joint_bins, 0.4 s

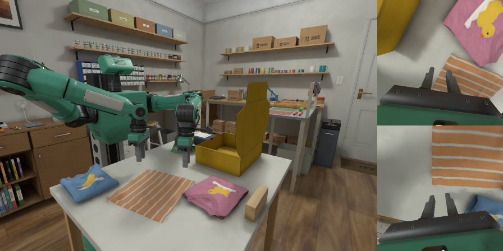R joints 125 36 -124 121 -71 67 45, 477 -152 71, 1 0 -100, 46 -89 1, 26. L joints 98 3 -96 65 100 -88 -91, 664 -63 68, 0 0 -100, 46 -89 0, 30. Torso joints 473. Base. Camera 1094 -590 401, -60 76 -25, 78 62 0

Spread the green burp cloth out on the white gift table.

127 126 133 129 129 130 115 60 131 134 129 138 130 126 150 79 128 128 128 128
